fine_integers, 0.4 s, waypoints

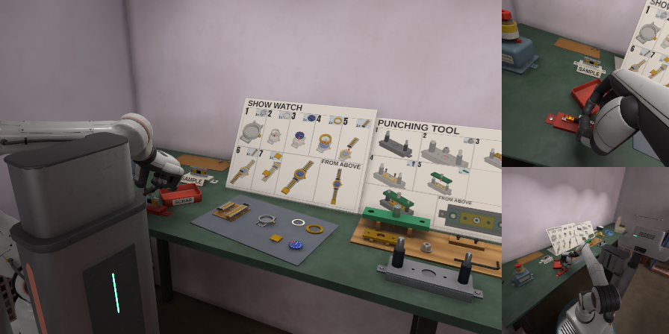R 48 -335 57, 34 0 -94, 4 -100 1, 0, tips 25 55 154, 27 77 157, 9 64 89, -14 61 79, -31 59 72. Base. Camera -793 345 539, 54 -77 -35, -82 -57 0
4756,-33518,5686,30913,574,5390,0,2513,5540,15427,2666,7708,15704,930,6441,8874,-1423,6097,7943,-3114,5926,7198,0,0,0

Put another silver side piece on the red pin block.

4639,-33805,4884,30932,753,5393,0,2640,6200,15086,2757,7157,15388,932,6444,8866,-1444,6136,7914,-3055,5923,7198,-6,-2,3
